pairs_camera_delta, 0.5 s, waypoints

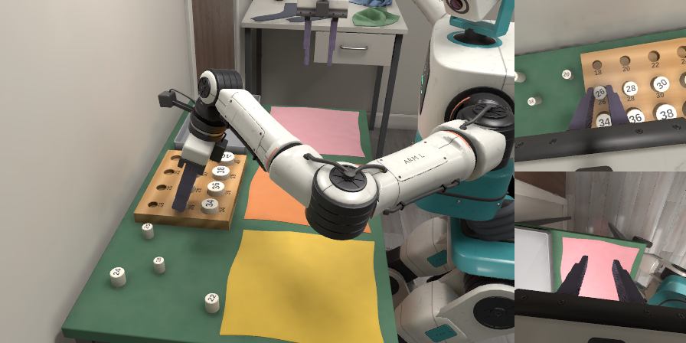R 165 -300 1310, -2 88 47, 99 7 -10, 50. L -150 55 959, -34 76 55, 12 -54 83, 25. Base. Camera 1468, 0 -83 -55

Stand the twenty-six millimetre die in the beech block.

R: position x=+0 y=+0 z=+0 | L: position x=+0 y=+2 z=+2 rotation rx=+0.0 ry=+0.0 rz=+0.1 grip=+15 | base forward=+0 left=+0 turn_left=+0.0
